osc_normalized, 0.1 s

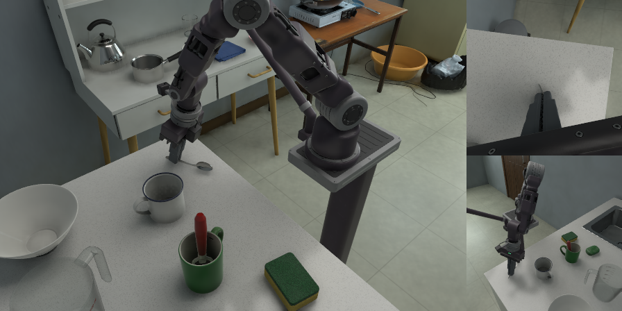R 379 -283 20, 12 -28 -95, -93 -37 0, 2. Camera 722 406 669, -46 -60 -65, -78 62 -1

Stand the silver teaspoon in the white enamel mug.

[0.019, -0.002, 0.118, -0.072, -0.046, 0.041, 1.00]
